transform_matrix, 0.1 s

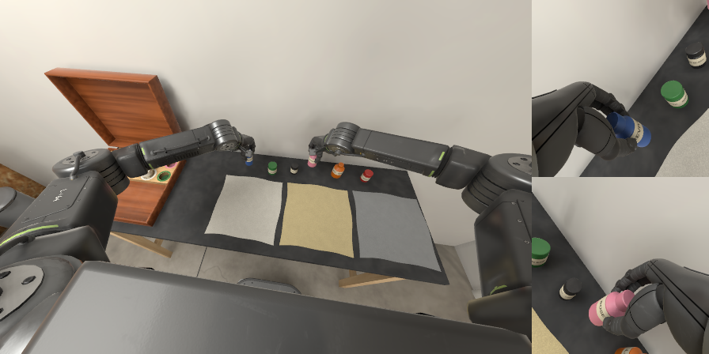R 593 -109 974, 1 -1 -100, 96 29 0, 27, tips 12 18 105, 21 57 105, 6 57 105, -8 34 49, -18 34 44. L 575 143 960, 1 0 -100, -95 30 -1, 23, tips 12 -20 104, 20 -56 105, 5 -55 105, -8 -33 49, -18 -33 44. Base. Head 8 55. Camera 127 10 1479, 56 8 -82, 14 -99 0
right matrix: -0.292 0.956 0.007 0.593 0.956 0.292 -0.006 -0.109 -0.007 0.005 -1.000 0.974; gripper: 0.027; thumb: 0.012 0.018 0.105; index: 0.021 0.057 0.105; middle: 0.006 0.057 0.105; ring: -0.008 0.034 0.049; little: -0.018 0.034 0.044
left matrix: -0.298 -0.955 0.007 0.575 -0.955 0.298 0.002 0.143 -0.004 -0.006 -1.000 0.960; gripper: 0.023; thumb: 0.012 -0.020 0.104; index: 0.020 -0.056 0.105; middle: 0.005 -0.055 0.105; ring: -0.008 -0.033 0.049; little: -0.018 -0.033 0.044
base: 0.000 0.000 0.000
head: 0.141 0.961

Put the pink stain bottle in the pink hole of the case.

right matrix: -0.366 0.931 -0.002 0.551 0.931 0.366 -0.007 -0.075 -0.005 -0.005 -1.000 0.989; gripper: 0.012; thumb: 0.015 0.037 0.100; index: 0.019 0.047 0.103; middle: 0.005 0.048 0.102; ring: -0.008 0.035 0.048; little: -0.018 0.035 0.043
left matrix: -0.420 -0.907 0.006 0.544 -0.907 0.420 0.001 0.156 -0.004 -0.005 -1.000 0.984; gripper: 0.009; thumb: 0.015 -0.038 0.099; index: 0.018 -0.046 0.102; middle: 0.005 -0.047 0.102; ring: -0.008 -0.034 0.049; little: -0.018 -0.034 0.043
